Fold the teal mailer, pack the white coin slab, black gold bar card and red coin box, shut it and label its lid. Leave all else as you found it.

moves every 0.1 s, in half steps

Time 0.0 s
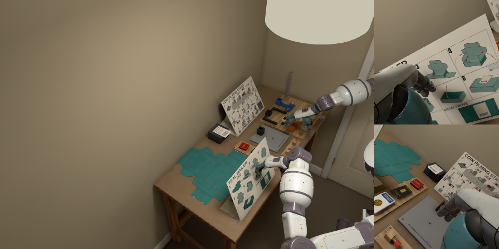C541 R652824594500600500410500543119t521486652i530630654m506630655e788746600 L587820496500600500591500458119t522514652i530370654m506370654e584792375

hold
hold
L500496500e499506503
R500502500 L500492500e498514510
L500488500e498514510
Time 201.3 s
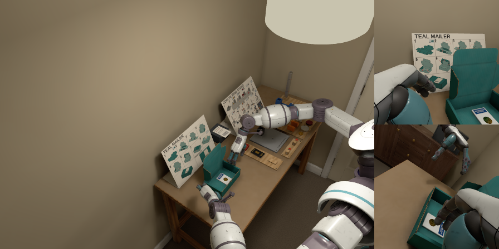C541 R549841550500600500433500426071t522512653i530604655m506604654e673774575 L504834479526581553576517437119t521514652i530370653m506370655e530776322

R587506567499502499500e586498517
R586510568499504499500e584498513
R586518568e582500510
R586524565e579502507
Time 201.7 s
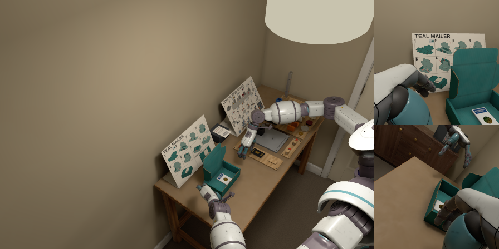C541 R567844563500600500431500427071t522512653i530604655m506604654e690773578 L504835479526581553576517437119t521514652i530370653m506370655e530776322

R586524565501502499500e576502504
R586524565e575502499
R587526564499504499500e571502498
R581526559e564500496
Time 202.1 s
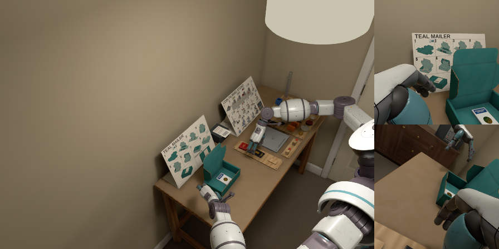C541 R582848574500600500430500428071t522512653i530604655m506604654e706774578 L504834479526581553576517437119t521514652i530370653m506370655e530776322

R552516539
R520508517501500499500
hold
hold
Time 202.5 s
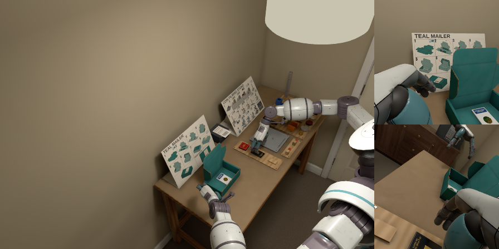C541 R589850579500600500430500429072t522512653i530604655m506604654e711774578 L504834479526581553576517437119t521514652i530370653m506370655e530776322

hold
hold
R496534501
R490566504
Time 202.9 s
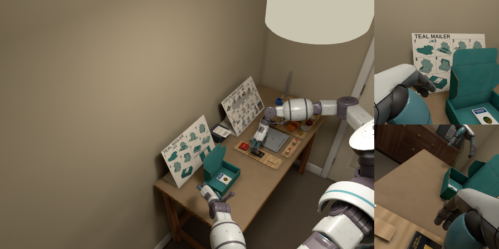C541 R588854579500600500430500429072t522512653i530604655m506604654e710775578 L505834479526581553576517437119t521514652i530370653m506370655e530776322

R491578502
R496558504
R499538501 L500498500
R501526499e494506500
